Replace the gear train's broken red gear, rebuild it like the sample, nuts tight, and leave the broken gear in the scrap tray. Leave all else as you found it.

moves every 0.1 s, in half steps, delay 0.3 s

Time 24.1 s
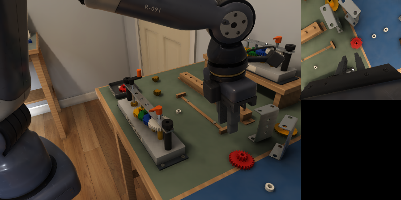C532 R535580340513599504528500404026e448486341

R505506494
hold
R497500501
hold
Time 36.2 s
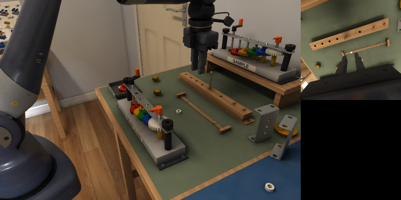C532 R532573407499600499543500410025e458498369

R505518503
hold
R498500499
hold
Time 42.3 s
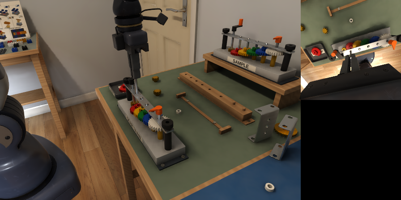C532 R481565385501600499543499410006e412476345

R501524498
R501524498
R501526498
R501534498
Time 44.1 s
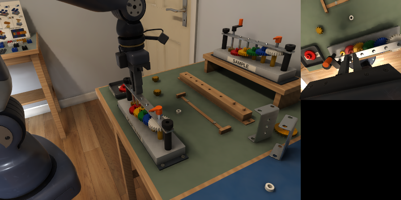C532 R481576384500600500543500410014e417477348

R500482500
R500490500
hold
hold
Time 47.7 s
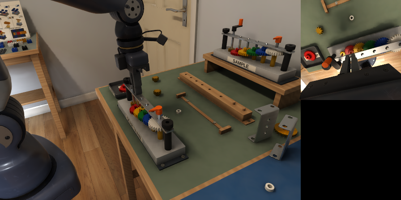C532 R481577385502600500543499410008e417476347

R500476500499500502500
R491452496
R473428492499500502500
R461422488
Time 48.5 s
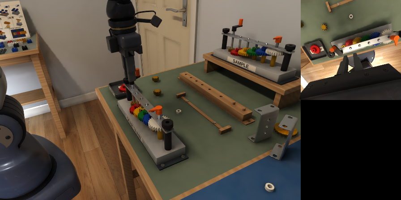C532 R477565384501600500543499410018e408476342

hold
hold
hold
hold
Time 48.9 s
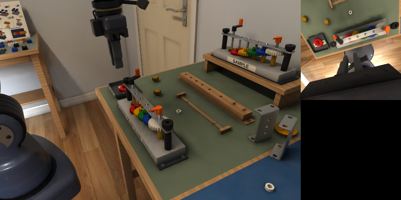C532 R470554382501600500543499410018e400476337

hold
hold
hold
hold
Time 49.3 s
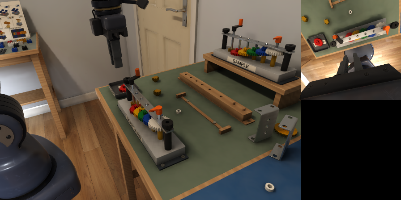C532 R470554382501600500543499410018e400476337

hold
hold
hold
hold
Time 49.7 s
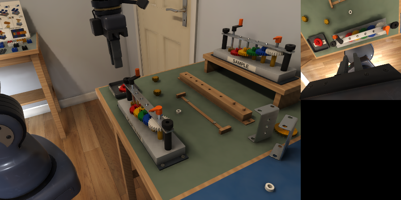C532 R470554382501600500543499410018e400476337

hold
hold
hold
hold
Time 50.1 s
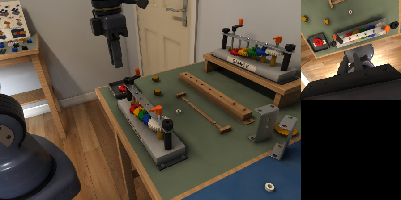C532 R470554382501600500543499410018e400476337

done
